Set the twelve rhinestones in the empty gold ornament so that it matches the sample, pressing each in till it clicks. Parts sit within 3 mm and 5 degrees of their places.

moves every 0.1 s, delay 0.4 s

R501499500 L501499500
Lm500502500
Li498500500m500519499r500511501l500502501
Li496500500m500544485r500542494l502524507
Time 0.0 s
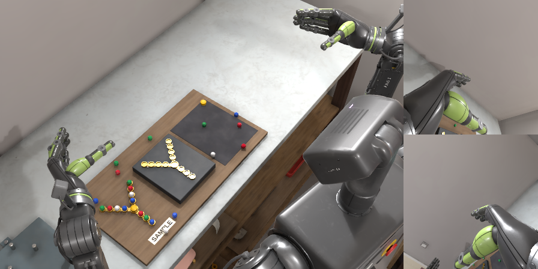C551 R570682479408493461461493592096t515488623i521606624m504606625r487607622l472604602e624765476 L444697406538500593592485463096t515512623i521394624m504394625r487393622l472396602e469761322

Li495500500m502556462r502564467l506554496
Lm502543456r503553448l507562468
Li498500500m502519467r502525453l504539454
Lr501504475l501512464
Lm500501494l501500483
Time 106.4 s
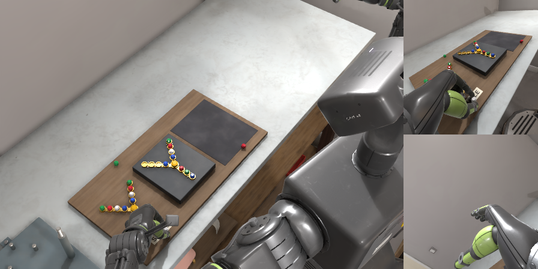C551 R570650479408493461461493592096t515488623i521606624m504606625r487607622l472604602e625732476 L483766390542589517536500407003t515466624i516441626m506456574r490460566l479460560e470691291

L501500500m500500497l500500498
Lm500500497r500499498
hold
hold
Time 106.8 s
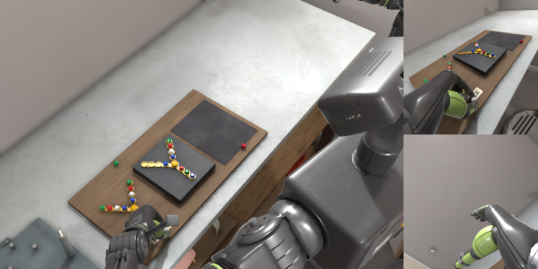C551 R570650479408493461461493592096t515488623i521606624m504606625r487607622l472604602e625732476 L483766390542589517536500407002t515466624i516442625m506456572r490460563l479460557e470691291

L500491503500499500500t501495499i501505499
L499481509500498500500t501494499i501506499m500500499r500500499l500499499
L496477521500496500500i501506498m500500498r500499498
L494477532500494500500l500499499
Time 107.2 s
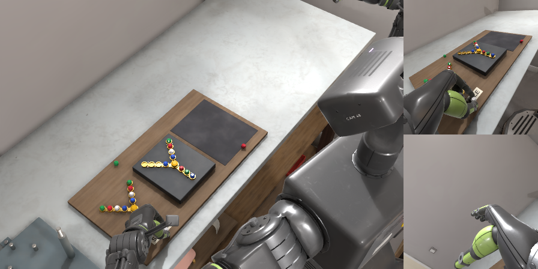C551 R570650479408493461461493592096t515488623i521606624m504606625r487607622l472604602e625732476 L483766390542589517536500407002t515466624i516442625m506456569r490459561l478460555e470691291

L492481540500493500500
L491487543500492500500
L491492545501492500500e485524537
L491495545501492500500
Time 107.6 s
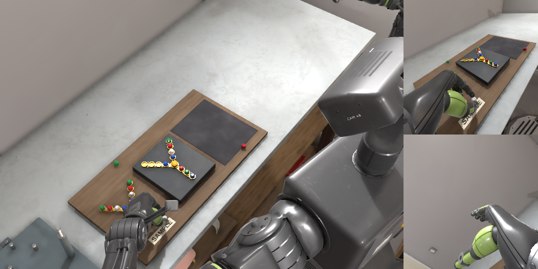C551 R570649479408493461461493592096t515488623i521606624m504606625r487607622l472604602e625732476 L481759397541589518540500409002t515466625i516442625m506456567r490458560l478459554e470691292

L491498544500492500500t501492497i501506498m500500499r500500499l501500499
L492502540500493500500m500500498
L494505531500495500500l500500498
L497507519500497501500r500499499
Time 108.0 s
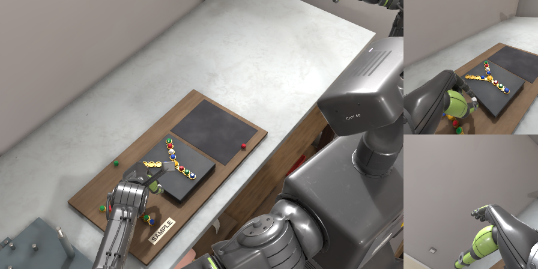C551 R570650480408493461461493592096t515488623i521606624m504606625r487607622l472604602e625732476 L477754416539589523551500414002t515466625i516443625m506456567r490458559l478459554e463702306

L499504509501498501500
hold
hold
hold
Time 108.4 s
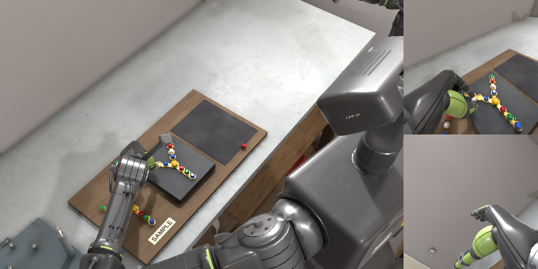C551 R570650480408493461461493592096t515488623i521606624m504606625r487607622l472604602e625732476 L473756433537589526558499419001t515466624i516442625m506456565r490458558l478459553e460711322

hold
hold
L504501502
L507502506
L507504506
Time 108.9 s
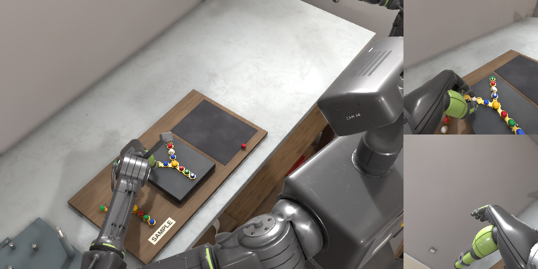C551 R570650480408493461461493592096t515488623i521606624m504606625r487607622l472604602e625732476 L473757434536589527559500419001t515466624i516442625m506456565r490457558l478459552e460712325

L505505503
L502505501
L501504500
L500503499
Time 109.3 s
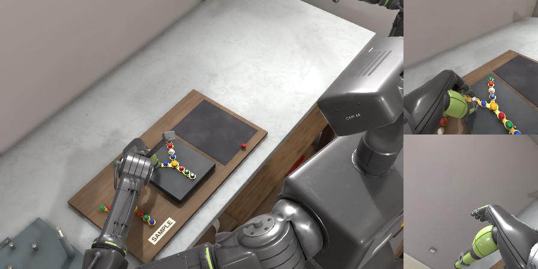C551 R570650480408493461461493592096t515488623i521606624m504606625r487607622l472604602e625732476 L475758436536589527559500419001t515466624i516442625m506456565r490457558l478459552e460713326

L500503499
hold
hold
hold
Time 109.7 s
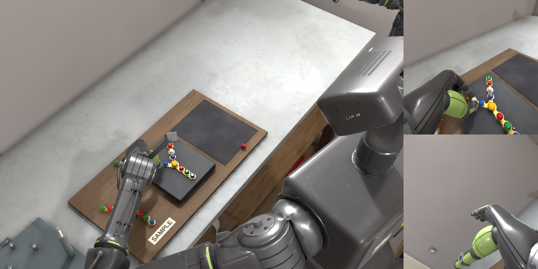C551 R570650480408493461461493592096t515488623i521606624m504606625r487607622l472604602e625732476 L476760437536589527559500419001t515466624i516442625m506456565r490457558l478459552e460715327

Lt500496499i500503499
Lt500501500i500501500
Lt500502500i500498500
Lt500503500i500497500
hold
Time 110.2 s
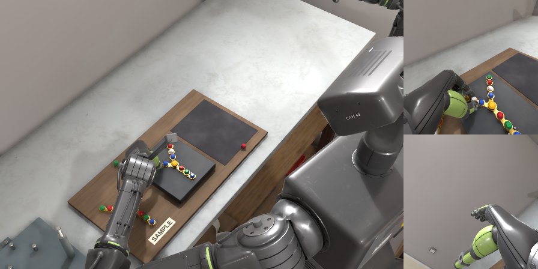C551 R570650480408493461461493592096t515488623i521606624m504606625r487607622l472604602e625732476 L475761437536589527559500419001t516465624i516442625m506456565r490457558l478459552e460715327

hold
Li500499500m500500502r500500502l500500502
Li500499500l501502503
L502496500498500502500i499499500m500503505r500503504l501502505
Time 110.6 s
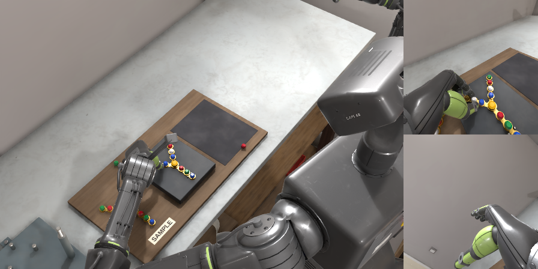C551 R570650480408493461461493592096t515488623i521606624m504606625r487607622l472604602e625732476 L475761437536589527559500419004t516467624i516440625m506456565r490457558l478459552e460715327

L503491501495500506500t499501500i499499500m500502505r500501504
L503489502493500510500t499496500i500504500m500500507r500502506l500500505
L502491501492500512500
L503494501491500512500i501505500
L502496501491500512500t500496500i500505500
